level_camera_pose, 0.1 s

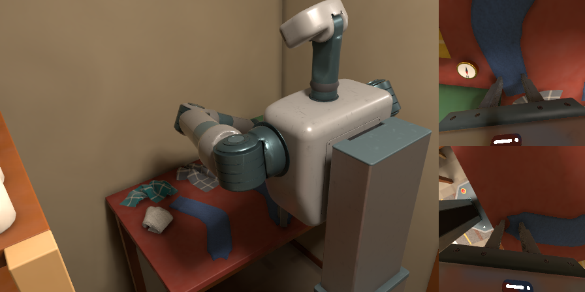R 163 965 1094, 0 100 0, -6 0 100, 39. L 41 962 1371, -18 97 16, -66 0 -75, 51. Base. Camera 980, -4 50 86, 100 7 0
R541741523500600500494500600039 L510740593482597516434500425051 B500500500

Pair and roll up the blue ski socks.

L510741593482597516434500425048
